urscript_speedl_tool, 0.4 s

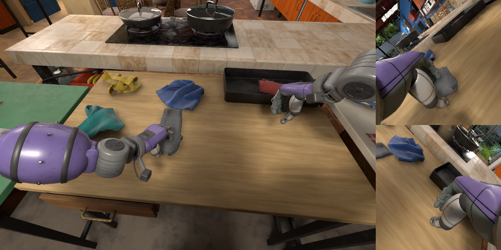R 278 353 350, 0 100 0, -20 0 98, 22, tips 15 28 124, 21 65 125, 4 65 125, -13 66 122. L -79 479 327, 17 94 29, -47 33 -82, 46, tips 15 -16 125, 21 -77 125, 4 -77 125, -12 -78 122. Base. Head 0 49. Camera 1305, 0 75 66, 100 0 0

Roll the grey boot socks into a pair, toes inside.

speedl(in_tool([0.000, 0.000, 0.000, 0.00, 0.00, 0.00]), a=5) # right
rq_move(195) # right
set_thumb([0.000, 0.000, 0.000]) # right
set_index([0.000, 0.000, 0.000]) # right
set_middle([0.000, 0.000, 0.000]) # right
set_ring([0.000, 0.000, 0.000]) # right
speedl(in_tool([0.001, -0.003, 0.010, -0.15, 0.01, 0.00]), a=5) # left
rq_move(134) # left
set_thumb([0.000, 0.000, 0.000]) # left
set_index([0.000, 0.000, 0.000]) # left
set_middle([0.000, 0.000, 0.000]) # left
set_ring([0.000, 0.000, 0.000]) # left
set_base([0.000, 0.000, 0.000])
set_head([0.00, 0.00])
